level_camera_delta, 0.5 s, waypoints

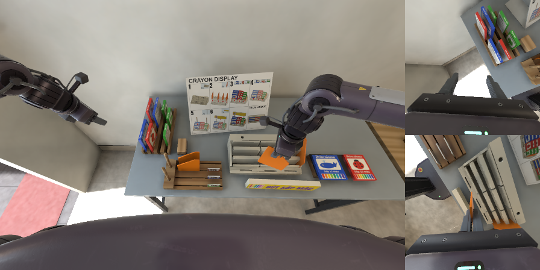R 265 546 269, 0 100 0, 39 0 92, 3. L -397 479 387, -1 93 38, 82 22 -53, 66. Base. Head 0 57. Camera 769, 0 84 54, 100 0 0

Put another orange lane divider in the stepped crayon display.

R563500549500578500497 L500500500 B500500500
